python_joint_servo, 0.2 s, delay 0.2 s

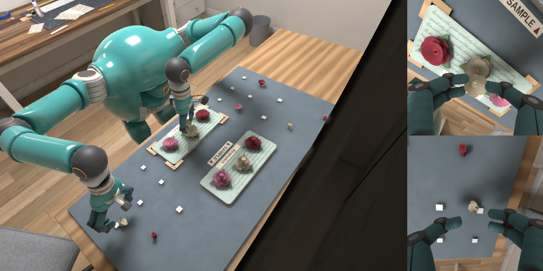R joints 127 88 -82 89 98 -98 99, 553 -397 60, 4 -12 -99, 34 -93 12, 40, tips 0 -29 129, 12 28 131, -12 28 130. L joints 146 39 -86 97 -62 86 40, 424 -45 67, -3 2 -100, 68 -73 -3, 27, tips 0 24 130, 12 -17 130, -12 -23 130. Torso joints 319. Base. Camera 947 -353 715, -52 37 -77, 65 76 -7
right.servo_j([2.210, 1.542, -1.430, 1.560, 1.711, -1.716, 1.723])
right.gripper.move(0.040)
right.move_thumb(0.000, -0.029, 0.129)
right.move_index(0.012, 0.028, 0.131)
right.move_middle(-0.012, 0.028, 0.130)
left.servo_j([2.555, 0.689, -1.510, 1.696, -1.081, 1.504, 0.696])
left.gripper.move(0.027)
left.move_thumb(0.000, 0.024, 0.130)
left.move_index(0.012, -0.017, 0.130)
left.move_middle(-0.012, -0.023, 0.130)
torso.move(0.319)
base.move(0.000, 0.000, 0.000)

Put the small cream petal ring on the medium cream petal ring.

right.servo_j([2.191, 1.512, -1.440, 1.520, 1.687, -1.736, 1.978])
left.servo_j([2.560, 0.691, -1.517, 1.697, -1.077, 1.498, 0.694])
left.gripper.move(0.025)
left.move_thumb(0.000, 0.023, 0.129)
left.move_index(0.012, -0.015, 0.130)
left.move_middle(-0.012, -0.022, 0.130)
